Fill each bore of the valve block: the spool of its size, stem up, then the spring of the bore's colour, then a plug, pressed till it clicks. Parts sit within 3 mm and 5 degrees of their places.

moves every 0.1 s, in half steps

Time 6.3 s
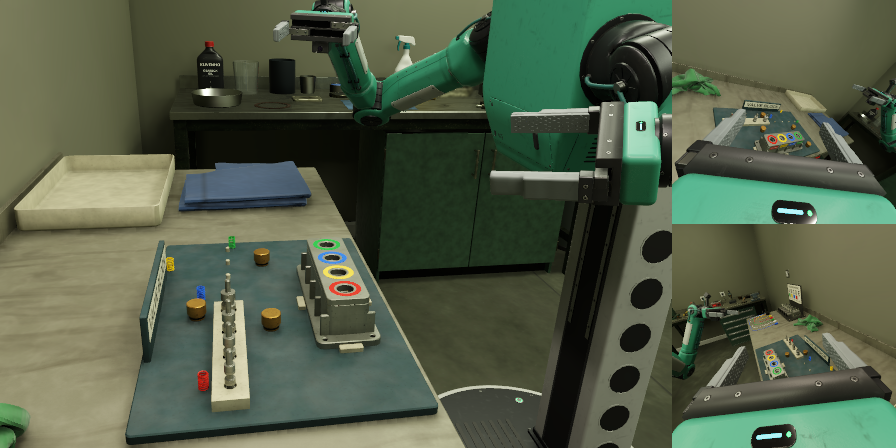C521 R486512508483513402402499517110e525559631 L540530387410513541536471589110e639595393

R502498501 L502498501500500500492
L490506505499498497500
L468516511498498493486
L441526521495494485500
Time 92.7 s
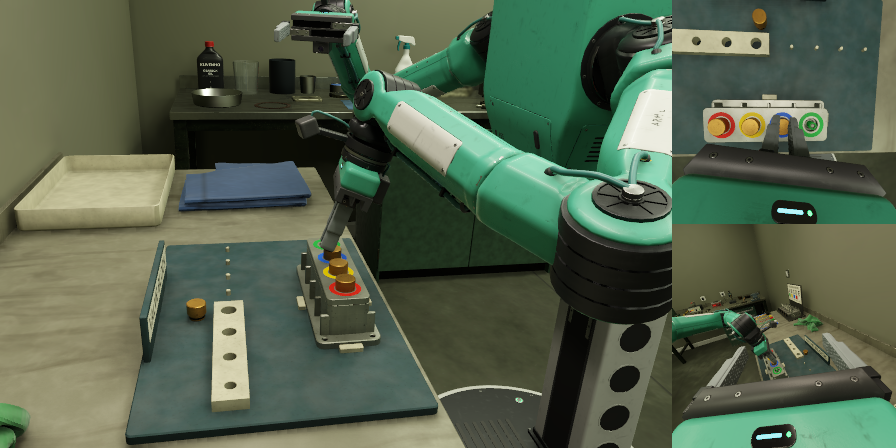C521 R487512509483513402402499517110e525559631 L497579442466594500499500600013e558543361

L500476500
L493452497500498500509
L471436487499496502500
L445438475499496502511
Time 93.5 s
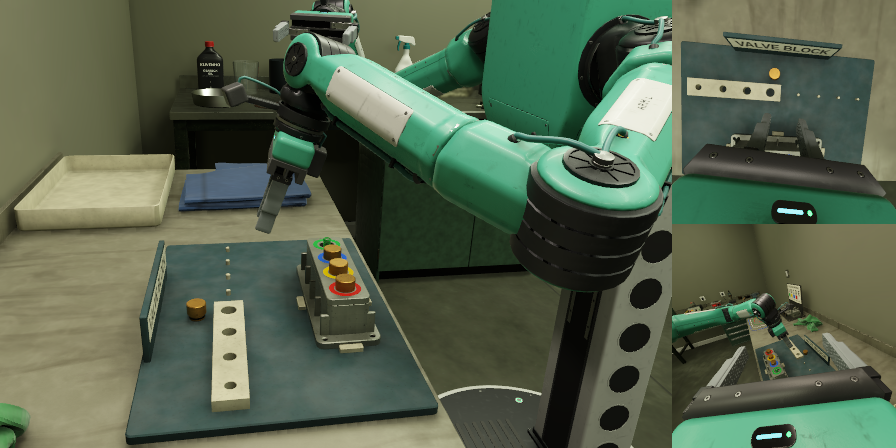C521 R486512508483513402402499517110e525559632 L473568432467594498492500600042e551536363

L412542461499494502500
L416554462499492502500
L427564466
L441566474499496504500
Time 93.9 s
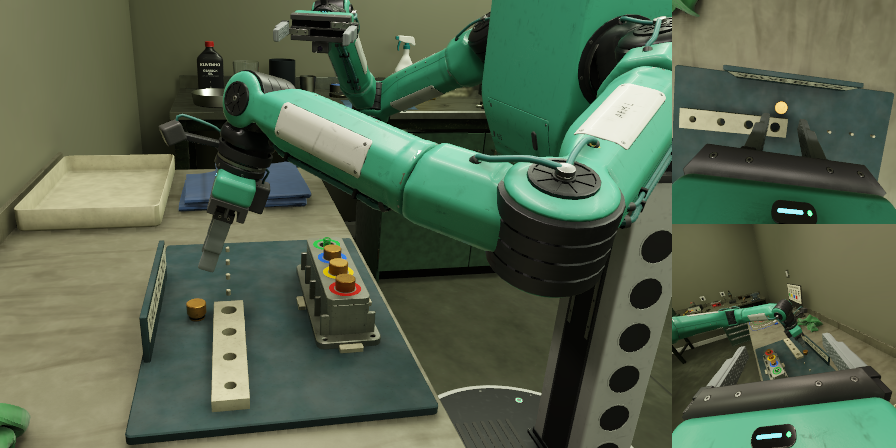C521 R486512508483513402402499517110e525559632 L458578426467594496488500599042e546540367

L465556485
L483542494499498502500
L497520497
hold
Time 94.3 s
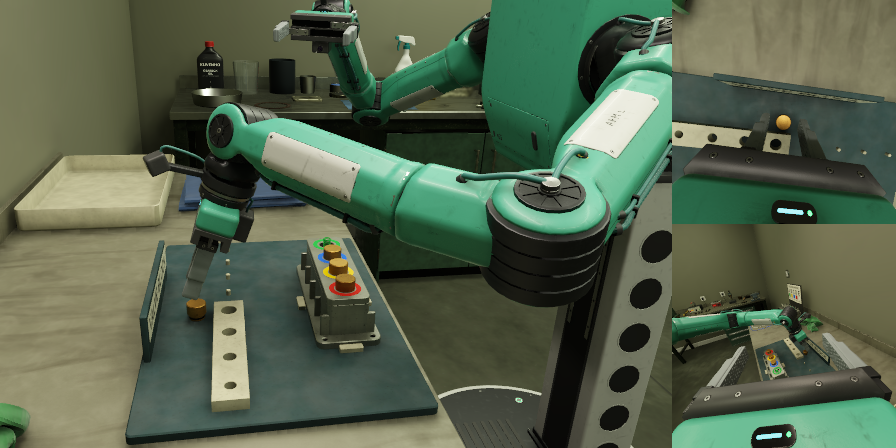C521 R486512508483513402402499517110e525559632 L452587423466594495487500599042e546544369

hold
L502500501
hold
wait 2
L501498503
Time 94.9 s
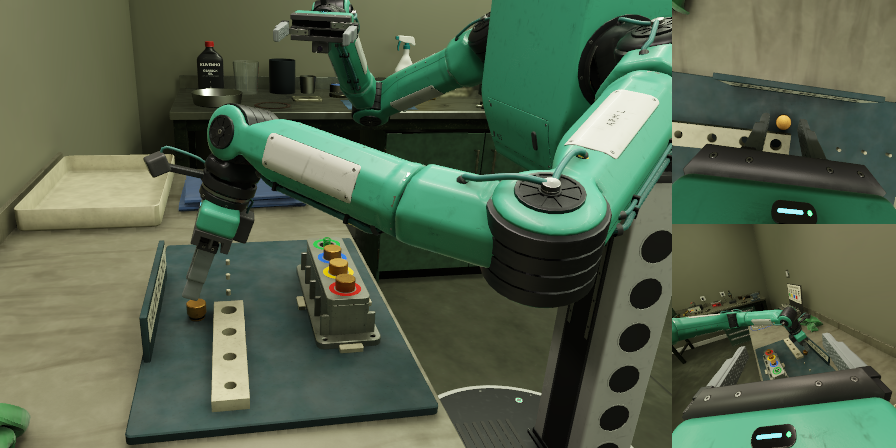C521 R486512508483513402402499517110e525559632 L452588423466594495487500599042e546544369

hold
L502498501
hold
hold
L504516501
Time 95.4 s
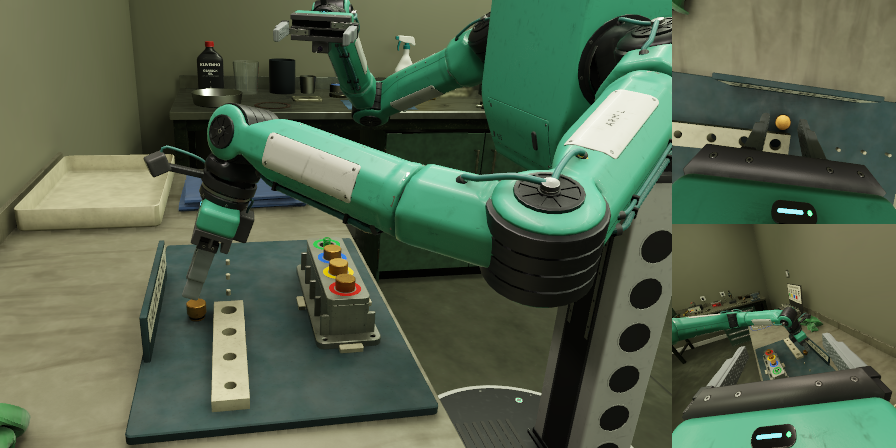C521 R486512508483513402402499517110e525559632 L452588424466594495487500599042e546544369

L506534500
L506540500
L503532499
L502518501
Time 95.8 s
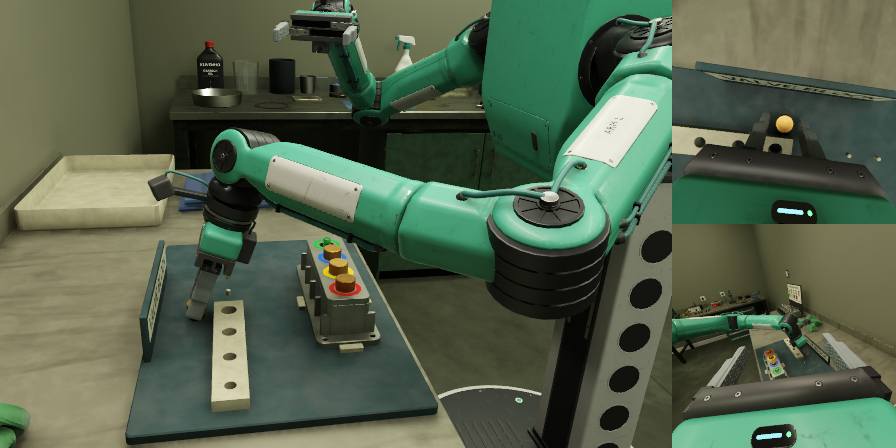C521 R486512508483513402402499517110e525559632 L453596424466594495487500599042e547547370

hold
hold
L502498501500500500460
L502498501500500500460
L502498501500500500464
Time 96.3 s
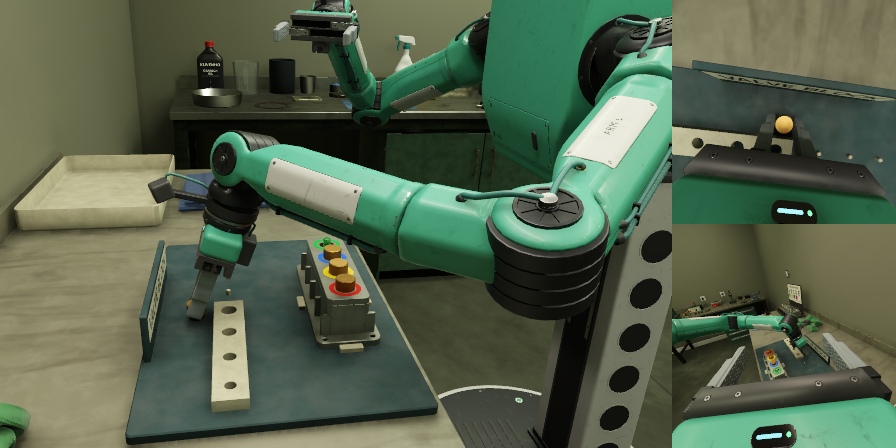C521 R486512508483513402402499517110e525559632 L453596424466594495487500599025e547547370

hold
hold
hold
L504474501
L509448505500502500500
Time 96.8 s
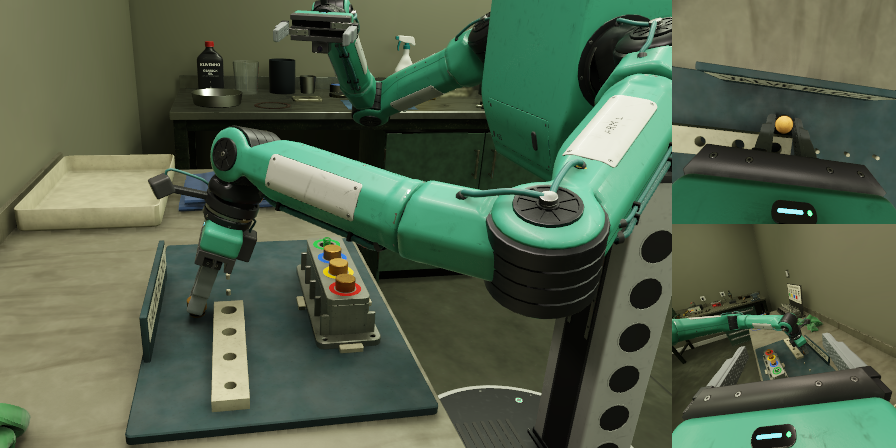C521 R486512508483513402402499517110e525559632 L453594424466594495487500599025e547547370

L526424516500504500500
L546418530500508500500
L565424543500512500500
L578440555500514500500e507476488
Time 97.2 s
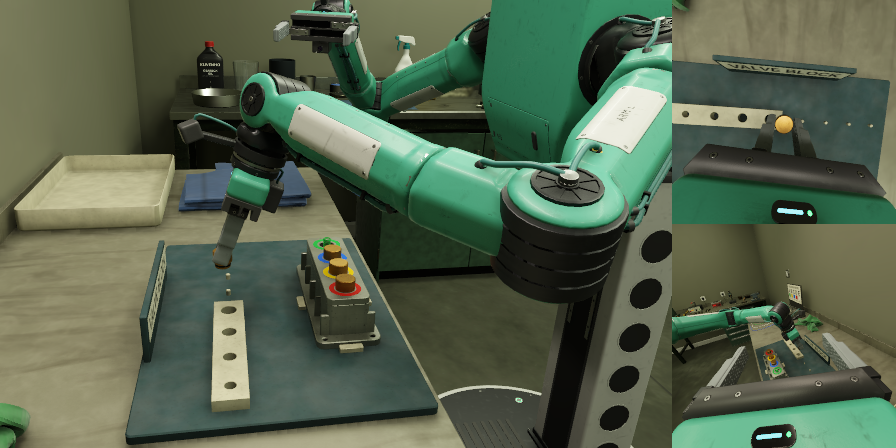C521 R486512508483513402402499517110e525559632 L461579430466594497492500600025e547541367

L585454559500514500500
L588466561501514498500
L593480565501514498500
L594492563501514498500
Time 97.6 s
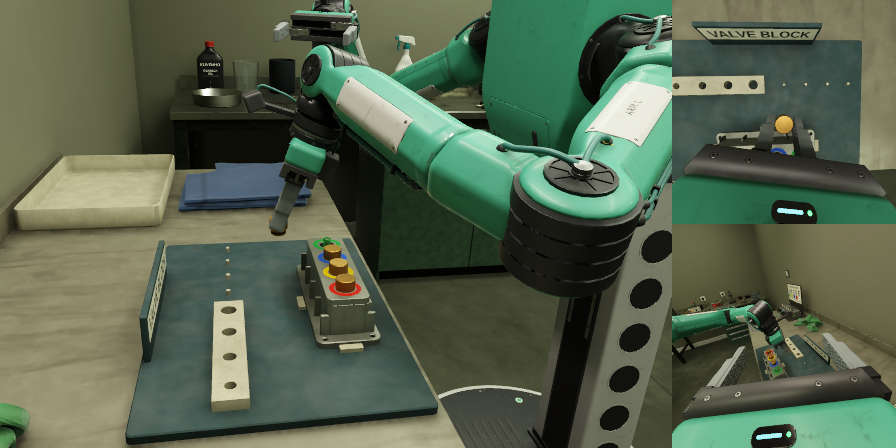C521 R486512508483513402402499517110e525559632 L482571444465594501504501600025e549539365

L590504561501512498500
L578514553501508498500
L556524538500506500500
L534526523
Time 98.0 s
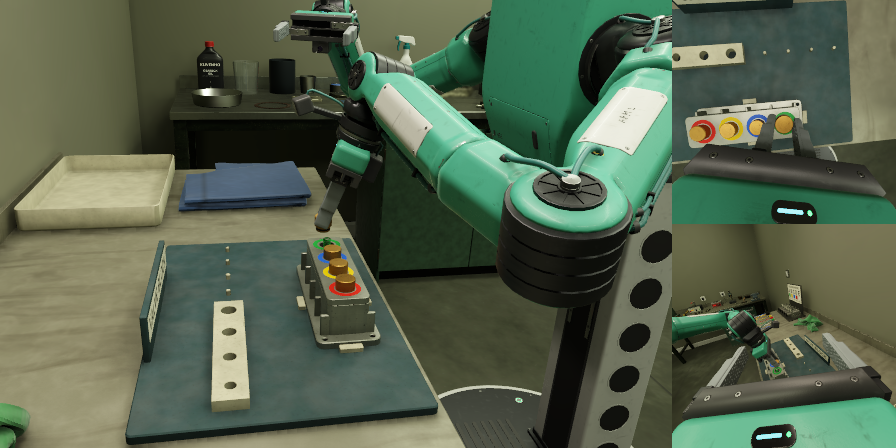C521 R486512509483513402402499517110e525559632 L495574453466594503509501600025e548543367

L515518510
hold
hold
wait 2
L501510498
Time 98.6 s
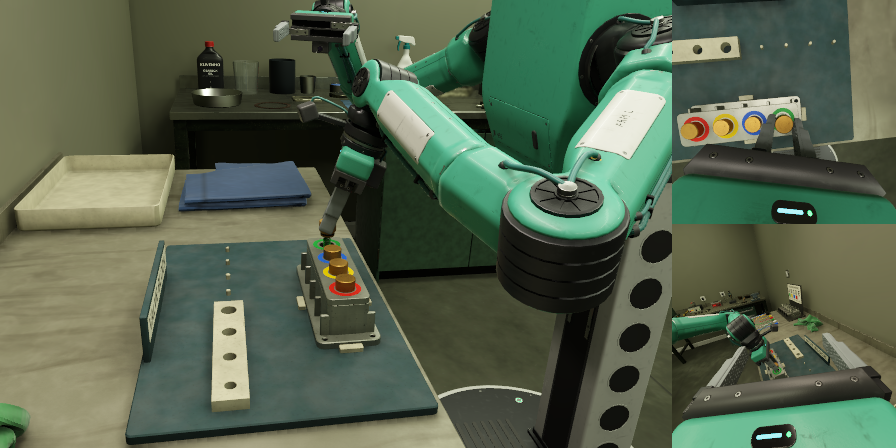C521 R486512509483513402402499517110e525559632 L497576454466594503509500600025e549544367

L501520498
L503526499
L503524499
L503514499
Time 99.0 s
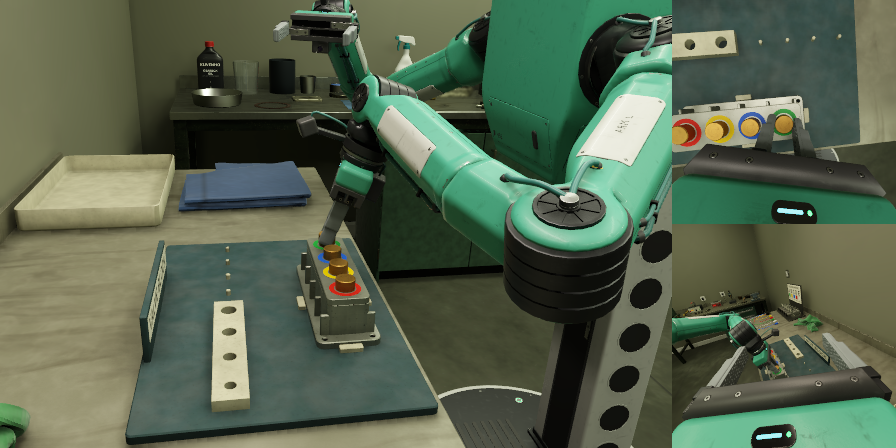C521 R486512509483513402402499517110e525559632 L497582454466594503509500600025e550546367

hold
hold
L502500501501500498510
L502500501501500498508
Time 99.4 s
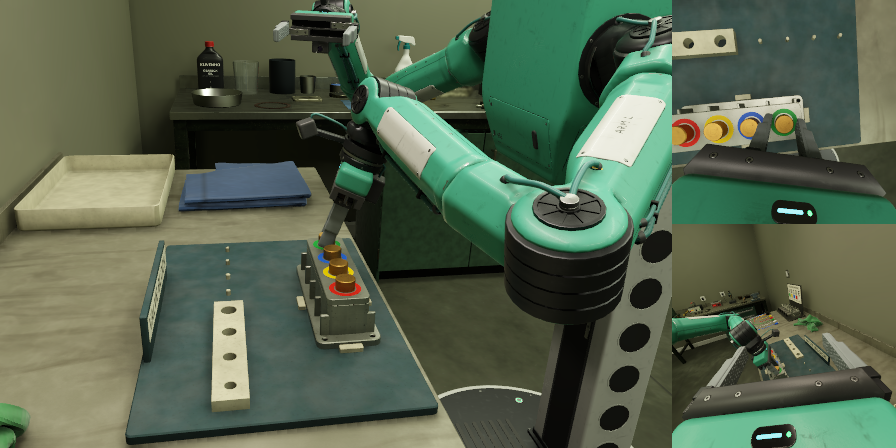C521 R486512509483513402402499517110e525559632 L497582454466594503509500600035e550547367

hold
hold
L503496499
L500488500
L498478499
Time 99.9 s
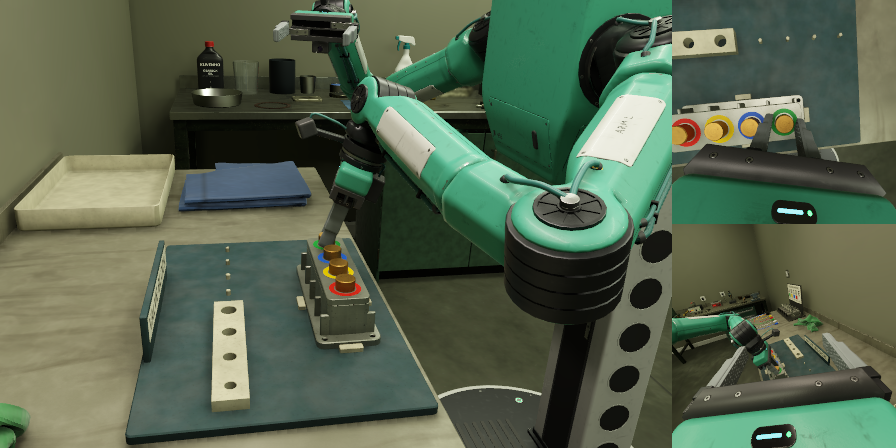C521 R486512509483513402402499517110e525559632 L497582454466594503509500600033e550546367

L494476500
L493480502
L496488500
hold
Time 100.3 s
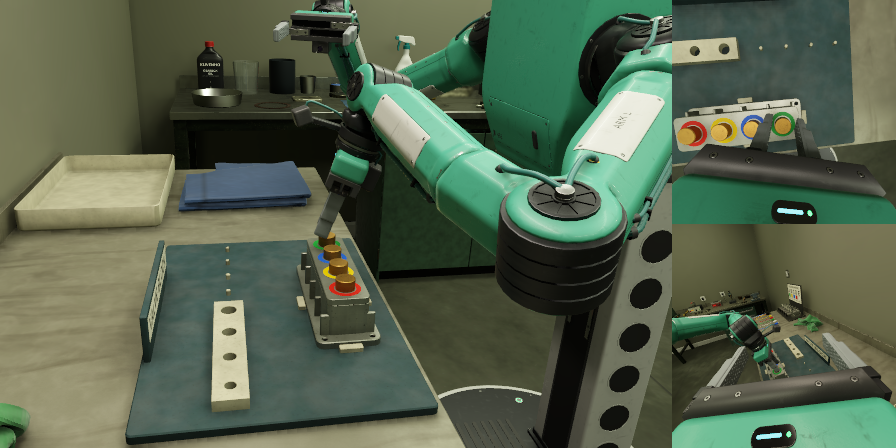C521 R486512509483513402402499517110e525559632 L495577454466594503509500600033e548545368

hold
L502498501499500502480
hold
hold
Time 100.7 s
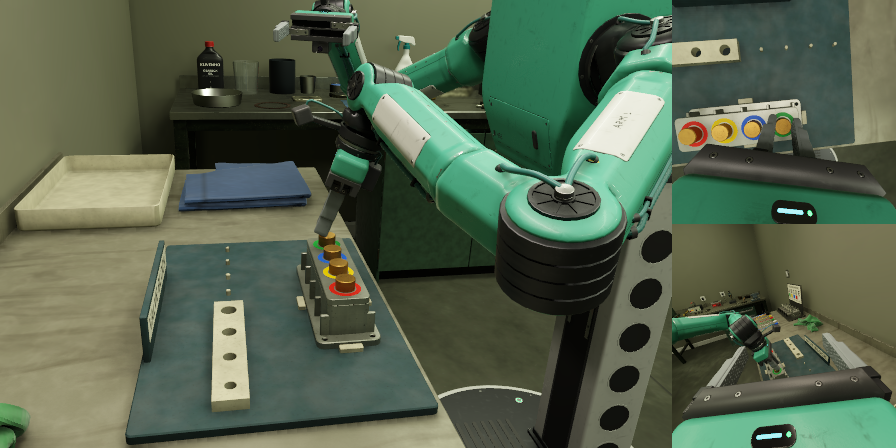C521 R486512509483513402402499517110e525559632 L495577454466594503509500600013e548545368

hold
L503500499
L503506499
L502514501e500500500
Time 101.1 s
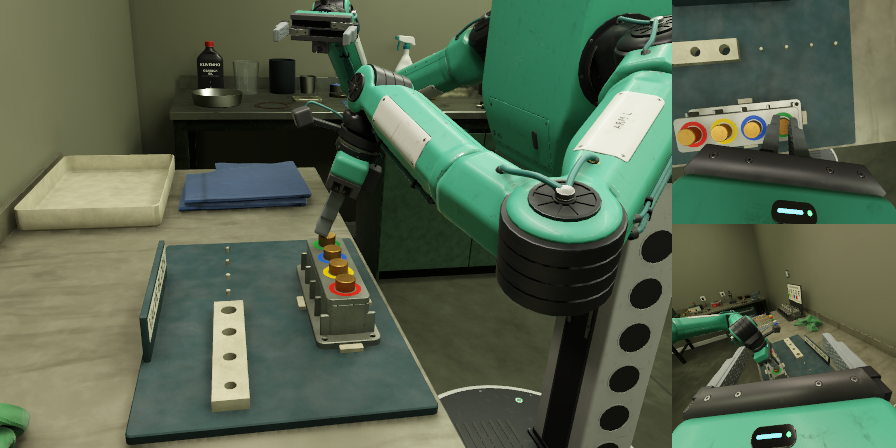C521 R486512509483513402402499517110e525559632 L495578454466594503509500600013e549545368

L500518500
L500522500
L500530500501500498500
L498534499
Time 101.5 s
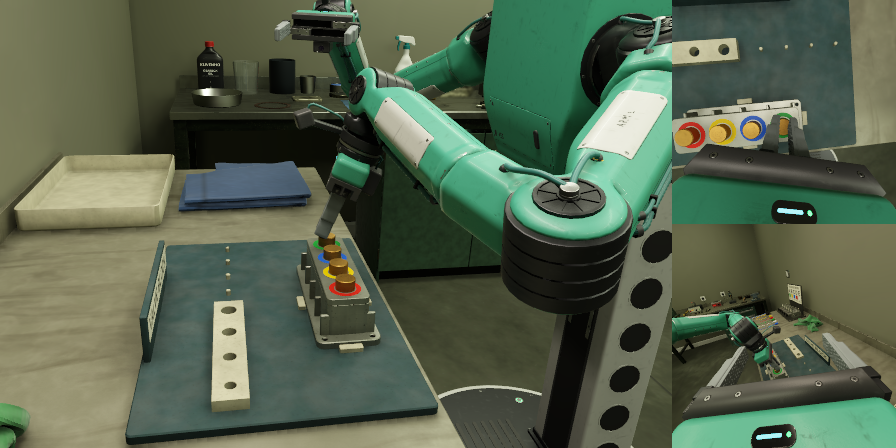C521 R487512509483513402402498517110e525559632 L495579454465593503509500600013e549545367

L498536499
hold
hold
L501518498
L503498499499500497505
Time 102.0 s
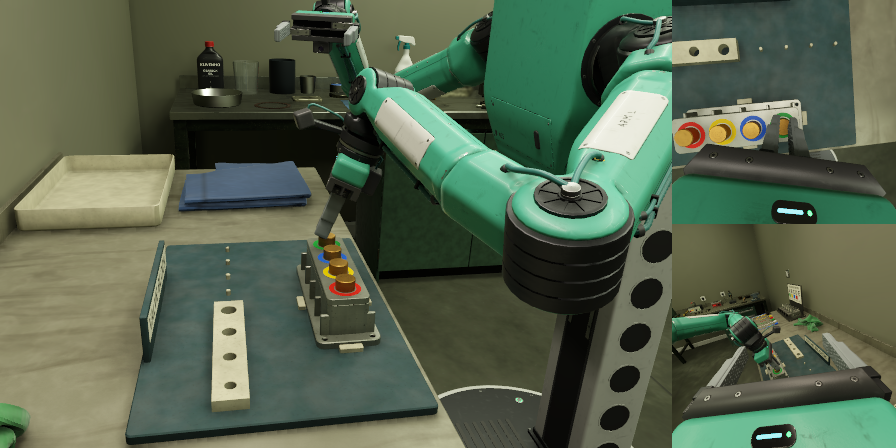C521 R487512509483513402402499517110e525560631 L495579454465593503509500600013e549545367

L503476499501500498500
L504450500500500500540
L515420499500500500540
L528406500500500500540
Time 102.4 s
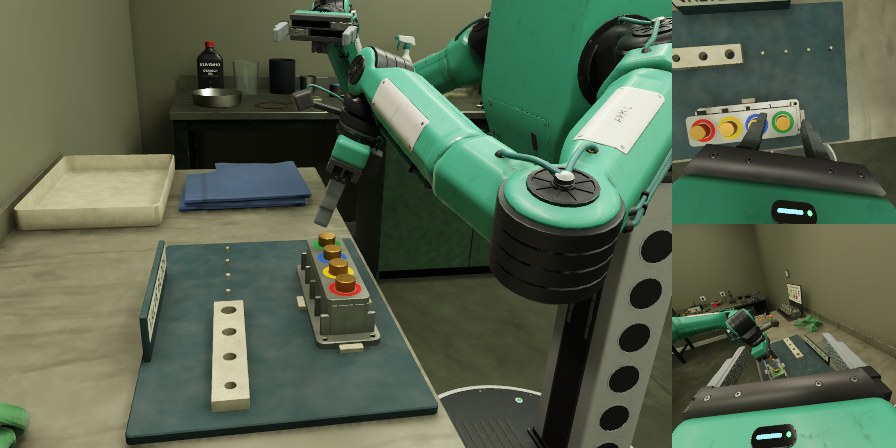C521 R486512508483513402402499517110e525559632 L496570454466594503510500600058e547541367

L539406498500500500537
L548420497500500500532e496446488
L542444496e500450487
L531464497e506456485
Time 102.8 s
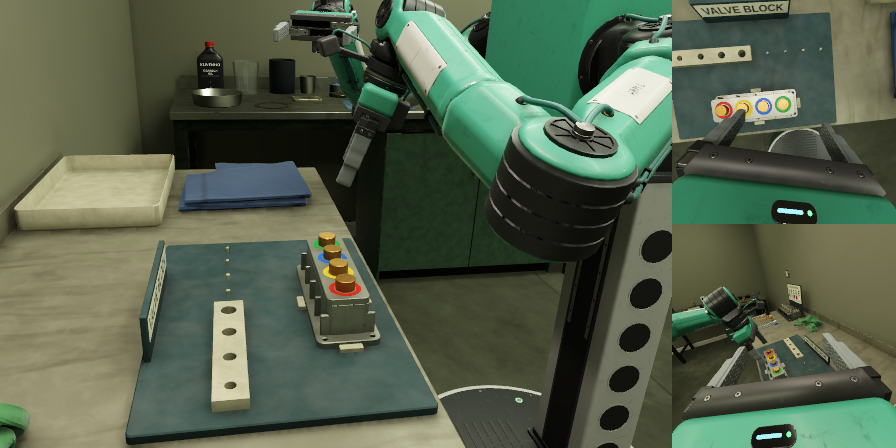C521 R486512509483513402402499517110e525559632 L504553453466594503510500600110e546530365

L518484498e505476491
hold
hold
hold
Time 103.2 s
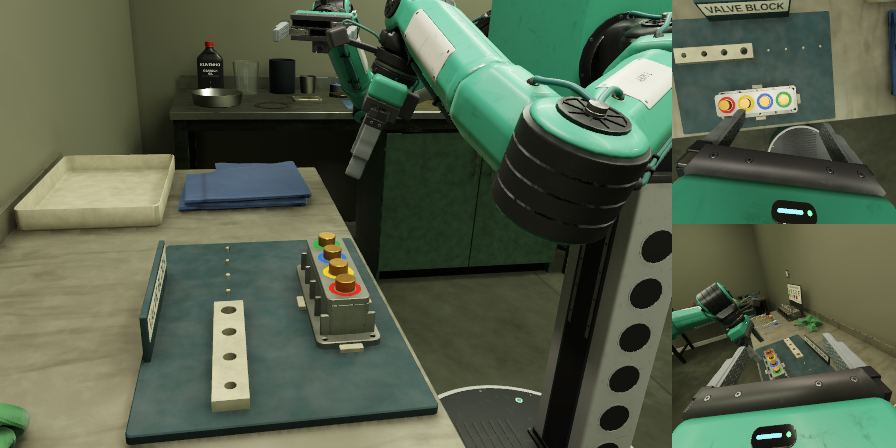C521 R486512509483513402402499517110e526559632 L506551453466594503510500600110e546527364

hold
hold
hold
hold
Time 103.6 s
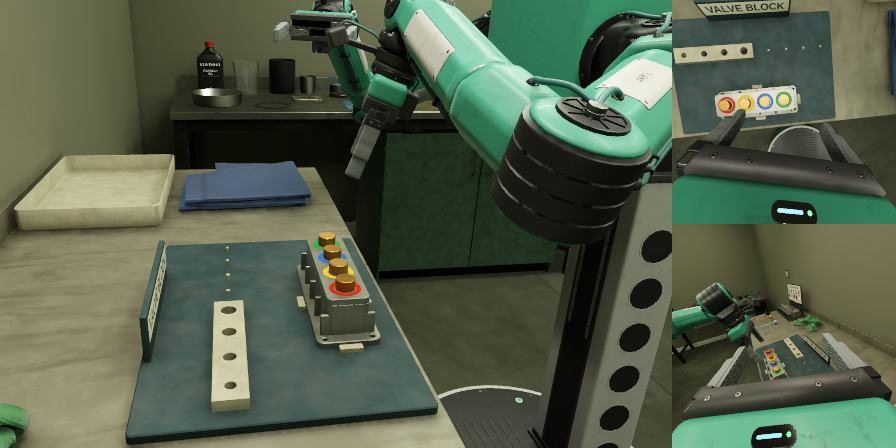C521 R486512509483513402402499517110e526559632 L506551453466594503510500600110e546527364

hold
hold
hold
hold
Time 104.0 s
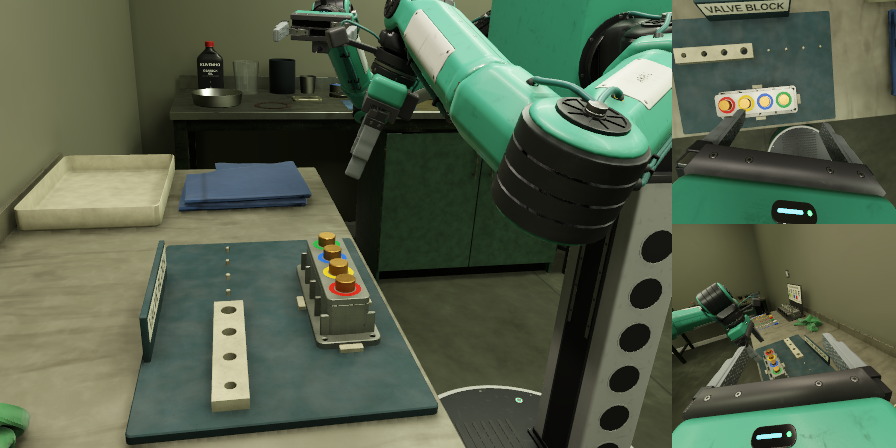C521 R486512509483513402402499517110e526559632 L506551453466594503510500600110e546527364

done
